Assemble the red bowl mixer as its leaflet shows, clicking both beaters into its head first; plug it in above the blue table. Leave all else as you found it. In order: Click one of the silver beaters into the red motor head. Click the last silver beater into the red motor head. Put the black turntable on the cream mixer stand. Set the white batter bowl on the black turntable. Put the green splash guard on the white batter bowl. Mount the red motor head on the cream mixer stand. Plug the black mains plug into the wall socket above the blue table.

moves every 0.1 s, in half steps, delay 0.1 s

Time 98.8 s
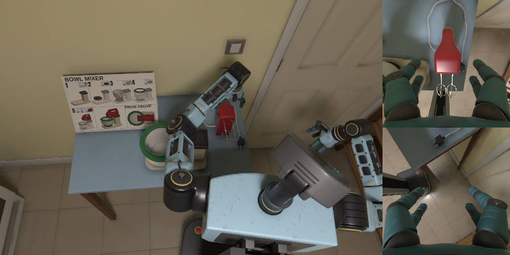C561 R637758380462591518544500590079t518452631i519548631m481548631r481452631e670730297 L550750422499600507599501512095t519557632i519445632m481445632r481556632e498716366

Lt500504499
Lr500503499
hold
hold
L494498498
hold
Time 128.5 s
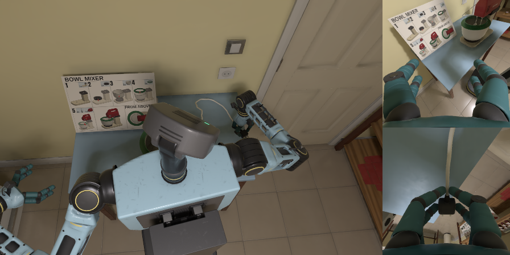C561 R571790411509599487582500557002t519493632i519511632m481524631r481478631e602729351 L370741325548551572578513439100t519558631i519442631m481442631r481558631e410728250

R490474525499450502500t500520489i500473485m500474490r500525490
R490474525500450500500t500522487i500470482m500471488r500528488
R490472525500448500500t500524486i500467480m500468486r500531486
R490472525500448500500t500526484i500464477m500465483r500534483
R490472525500450500500t500521488i500471484m500472489r500526489
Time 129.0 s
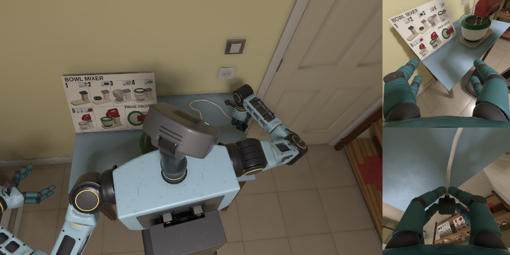C561 R569785416513599491558500582002t519493632i519511632m481524631r481478631e601727356 L370741325548551572578513439100t519558631i519442631m481442631r481558631e410728250

R490474525502450501500t500515493i500480491m500482495r500517495
R490472525502450501500i500481491m500483495r500515495
R490474525500448500500
R490472525500448500500r500516495
R490474525500450500500
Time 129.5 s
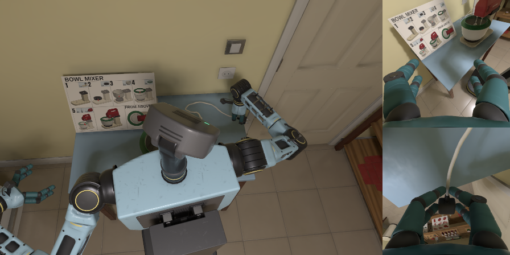C561 R567780422515599496526500597003t519493632i519512632m481525631r481478631e600725360 L370741325548551572578513439100t519558631i519442631m481442631r481558631e410728250

R490474525500450500500
R490476525500450500500
R491478526500450500500
R491480526500450500500
R491482526500448500500
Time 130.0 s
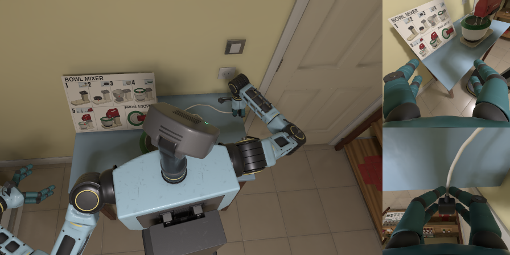C561 R565775427516599501491500600003t519493632i519512632m481525631r481478631e599723364 L370742325548551572578513439100t519558631i519442631m481442631r481558631e410728250

R490484528502448501500
R490486528502448501500
R490488528500450500500
R490488528500450500500
R490490528500450500500
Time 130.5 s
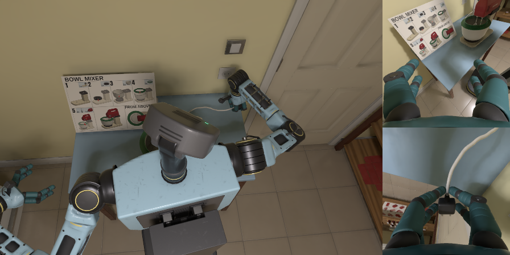C561 R563772433515599507457500590003t519493632i519512632m481525631r481478631e598721366 L370742325548551572578513439100t519558631i519442631m481442631r481558631e410728250

R490490528500450500500
R490490528500450500500
R491490529502450501500
R490488531502448501500
R491490529502448501500
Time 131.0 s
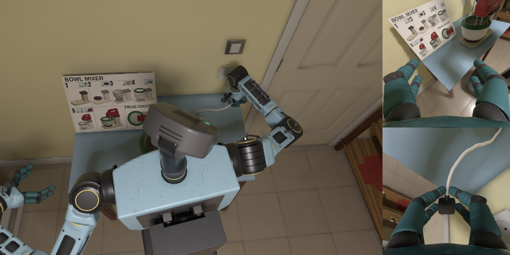C561 R561770439512599511428501570003t519493632i519512632m481525631r481478631e597720370 L370742325548551572578513439100t519558631i519442631m481442631r481558631e410728250

R491490529500448500500
R490490528500450500500
R490490528500450500500
R490490528500450500500
R491488529502450501500
